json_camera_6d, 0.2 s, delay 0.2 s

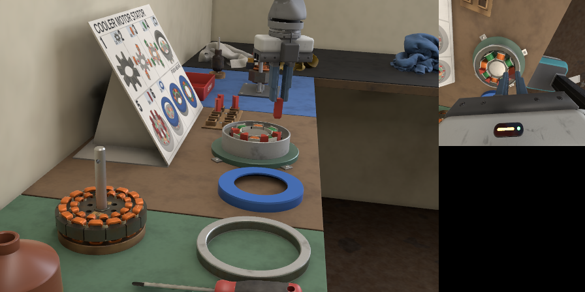R 123 -106 1056, -5 94 35, 97 -4 25, 14. Camera 382, 5 -94 -34
{"arm": {"position": [0.123, -0.106, 1.056], "rotation": [-0.251, -0.350, 0.903, 0.967, -0.041, 0.252], "gripper": 0.014}}

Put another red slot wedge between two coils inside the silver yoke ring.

{"arm": {"position": [0.126, -0.086, 1.055], "rotation": [-0.246, -0.352, 0.903, 0.968, -0.040, 0.248], "gripper": 0.008}}
